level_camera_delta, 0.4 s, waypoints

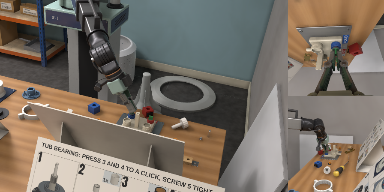R 13 690 1058, 51 85 -16, 30 0 95, 3. Base. Camera 752, 4 51 86, 100 -8 0

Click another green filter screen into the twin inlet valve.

R500513501500500500497 B500500500
